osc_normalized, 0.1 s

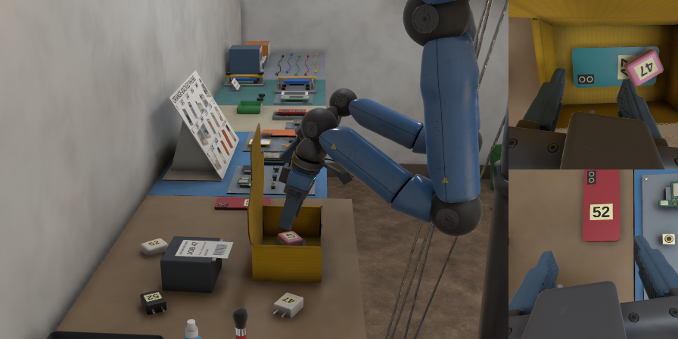R 460 -195 127, 62 25 -74, 38 -93 1, 86. L 366 148 127, 29 -1 -96, 1 -100 1, 60. Base. Camera 32 1414 715, 29 -89 -34, -95 -30 -2

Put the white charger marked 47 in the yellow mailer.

[0.000, 0.000, 0.000, 0.000, 0.000, 0.000, -0.84, -0.029, 0.117, 0.003, -0.005, 0.021, 0.223, -0.28, 0.000, 0.000, 0.000]
